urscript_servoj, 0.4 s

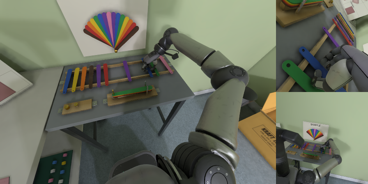R joints 115 56 68 73 -42 -81 -72, 521 -238 10, 0 0 -100, 10 100 0, 7, tips 14 24 90, 15 52 91, 6 36 60, -8 34 53. Torso joints 524. Base. Camera 121 -28 390, 58 -21 -79, -34 -94 0
servoj([2.0076, 0.9861, 1.1935, 1.2680, -0.7333, -1.4205, -1.2563])
rq_move(232)
set_thumb([0.014, 0.024, 0.090])
set_index([0.015, 0.052, 0.091])
set_middle([0.006, 0.036, 0.060])
set_ring([-0.008, 0.034, 0.053])
set_torso([0.524])
set_base([0.000, 0.000, 0.0000])

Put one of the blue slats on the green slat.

servoj([2.1705, 1.0633, 1.1624, 1.4878, -0.8064, -1.2969, -0.8914])
rq_move(255)
set_thumb([0.015, 0.029, 0.089])
set_index([0.016, 0.046, 0.090])
set_middle([0.006, 0.036, 0.056])
set_ring([-0.008, 0.034, 0.051])
